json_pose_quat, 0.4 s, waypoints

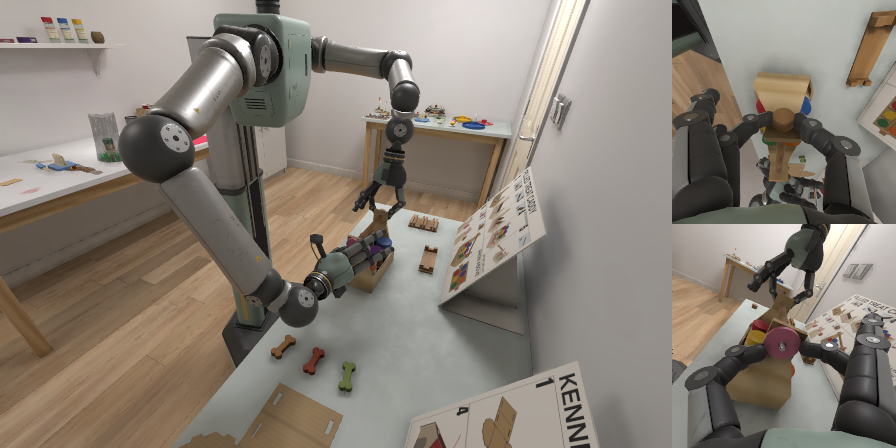R 363 -348 135, 34 94 0, 81 -29 50, 34, tips 0 -28 129, 23 90 140, 0 23 131, -23 92 138. L 423 -172 144, -8 -24 -97, 94 -34 0, 18, tips 0 18 144, 23 -78 145, 0 -18 145, -23 -78 145. Base. Camera 421 -958 566, -15 85 -51, 98 18 2
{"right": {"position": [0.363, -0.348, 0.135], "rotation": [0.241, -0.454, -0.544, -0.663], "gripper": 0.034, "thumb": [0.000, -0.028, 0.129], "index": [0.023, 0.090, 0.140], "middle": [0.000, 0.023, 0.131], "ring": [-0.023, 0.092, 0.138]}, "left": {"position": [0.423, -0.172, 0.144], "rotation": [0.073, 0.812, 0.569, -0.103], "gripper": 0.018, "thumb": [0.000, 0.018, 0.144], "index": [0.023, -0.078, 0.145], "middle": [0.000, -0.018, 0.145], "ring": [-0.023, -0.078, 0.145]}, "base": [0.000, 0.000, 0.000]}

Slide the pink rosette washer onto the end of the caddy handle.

{"right": {"gripper": 0.036, "thumb": [0.000, -0.029, 0.129], "middle": [0.000, 0.024, 0.131], "ring": [-0.023, 0.093, 0.138]}, "left": {"position": [0.423, -0.171, 0.143], "rotation": [0.074, 0.811, 0.571, -0.104], "gripper": 0.021, "thumb": [0.000, 0.019, 0.144], "middle": [0.000, -0.018, 0.146]}}
